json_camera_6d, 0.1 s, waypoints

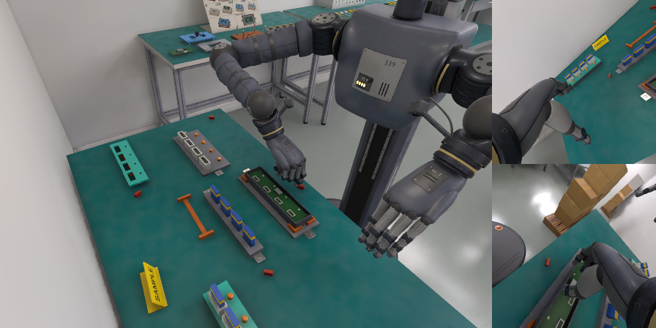R 120 39 854, -2 76 65, 73 45 -51, 31, tips 15 14 125, 15 76 126, 6 44 74, -10 40 66, -21 39 59. L 253 109 529, -1 77 64, 88 -30 37, 96, tips 15 12 123, 21 -106 124, 4 -106 125, -13 -107 122, -28 -104 102. Base. Camera 646, 1 -77 -64
{"right": {"position": [0.120, 0.039, 0.854], "rotation": [0.678, -0.462, 0.572, 0.735, 0.451, -0.507], "gripper": 0.031, "thumb": [0.015, 0.014, 0.125], "index": [0.015, 0.076, 0.126], "middle": [0.006, 0.044, 0.074], "ring": [-0.010, 0.040, 0.066], "little": [-0.021, 0.039, 0.059]}, "left": {"position": [0.253, 0.109, 0.529], "rotation": [-0.477, -0.567, 0.671, 0.879, -0.297, 0.374], "gripper": 0.096, "thumb": [0.015, 0.012, 0.123], "index": [0.021, -0.106, 0.124], "middle": [0.004, -0.106, 0.125], "ring": [-0.013, -0.107, 0.122], "little": [-0.028, -0.104, 0.102]}, "base": [0.000, 0.000, 0.000]}

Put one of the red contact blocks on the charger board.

{"right": {"position": [0.132, 0.032, 0.858], "rotation": [0.616, -0.500, 0.609, 0.788, 0.410, -0.459], "gripper": 0.021, "thumb": [0.015, 0.023, 0.125], "index": [0.015, 0.071, 0.126], "middle": [0.006, 0.044, 0.073], "ring": [-0.010, 0.040, 0.066], "little": [-0.021, 0.039, 0.059]}, "left": {"position": [0.253, 0.110, 0.529], "rotation": [-0.477, -0.567, 0.671, 0.879, -0.297, 0.374], "gripper": 0.096, "thumb": [0.015, 0.012, 0.123], "index": [0.021, -0.106, 0.124], "middle": [0.004, -0.106, 0.125], "ring": [-0.013, -0.107, 0.122], "little": [-0.028, -0.104, 0.102]}, "base": [0.000, 0.000, 0.001]}
